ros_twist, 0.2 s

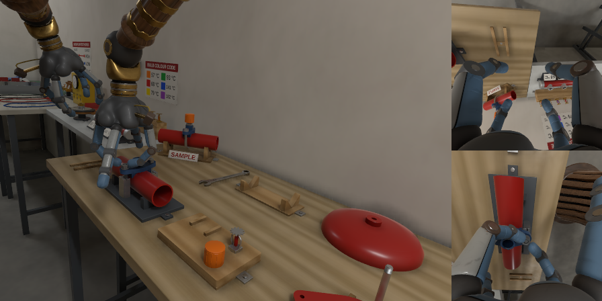R 490 42 977, 0 0 -100, -75 66 0, 14, tips 0 -16 163, 146 0 158, 0 18 162, -146 0 158. L 500 406 1087, 39 15 -91, -70 69 -19, 110, tips 0 65 179, 64 0 179, 0 -65 179, -65 0 178. Base. Camera 199 -593 1238, 69 67 -29, 71 -69 9

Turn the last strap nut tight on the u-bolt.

right_twist: {linear: {x: 0.000, y: 0.000, z: -0.002}, angular: {x: 0.00, y: 0.00, z: -0.02}}
right_gripper: {position: 0.012}
right_thumb: {thumb_x: 0.000, thumb_y: 0.000, thumb_z: 0.000}
right_index: {index_x: 0.000, index_y: 0.000, index_z: 0.000}
right_middle: {middle_x: 0.000, middle_y: -0.007, middle_z: -0.004}
right_ring: {ring_x: 0.005, ring_y: 0.000, ring_z: 0.005}
left_twist: {linear: {x: 0.000, y: 0.000, z: 0.000}, angular: {x: 0.00, y: 0.00, z: 0.00}}
left_gripper: {position: 0.110}
left_thumb: {thumb_x: 0.000, thumb_y: 0.000, thumb_z: 0.000}
left_index: {index_x: 0.000, index_y: 0.000, index_z: 0.000}
left_middle: {middle_x: 0.000, middle_y: 0.000, middle_z: 0.000}
left_ring: {ring_x: 0.000, ring_y: 0.000, ring_z: 0.000}
cmd_vel: {linear: {x: 0.000, y: 0.000}, angular: {z: 0.00}}
